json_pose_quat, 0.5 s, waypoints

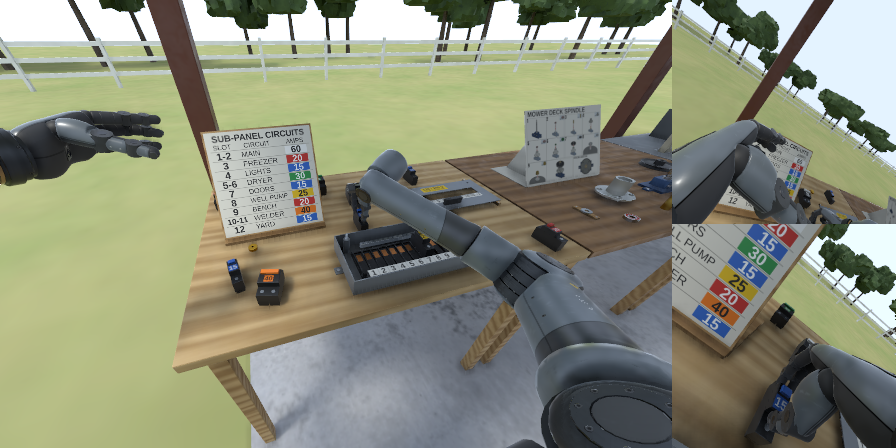R 709 -289 56, 0 0 -100, 100 -3 0, 34, tips 17 20 123, 26 71 124, 6 71 124, -13 40 64. L 587 137 370, 19 -94 -27, -98 -18 -5, 96, tips 17 13 122, 29 -106 124, 6 -107 125, -18 -107 121. Base. Camera 133 -26 496, 76 -24 -61, -30 -95 0
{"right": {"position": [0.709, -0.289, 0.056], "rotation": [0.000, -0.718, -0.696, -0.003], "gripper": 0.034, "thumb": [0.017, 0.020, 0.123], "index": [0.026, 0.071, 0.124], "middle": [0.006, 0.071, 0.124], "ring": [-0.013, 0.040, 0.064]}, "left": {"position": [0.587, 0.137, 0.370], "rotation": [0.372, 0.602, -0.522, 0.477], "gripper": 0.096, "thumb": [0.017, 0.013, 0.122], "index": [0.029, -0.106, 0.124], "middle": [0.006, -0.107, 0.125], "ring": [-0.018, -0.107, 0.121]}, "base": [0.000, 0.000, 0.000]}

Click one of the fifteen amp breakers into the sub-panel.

{"right": {"position": [0.708, -0.288, 0.068], "rotation": [0.000, -0.718, -0.696, -0.004], "gripper": 0.019, "thumb": [0.020, 0.052, 0.113], "index": [0.025, 0.054, 0.119], "middle": [0.006, 0.055, 0.118], "ring": [-0.013, 0.040, 0.059]}, "left": {"position": [0.587, 0.137, 0.371]}}
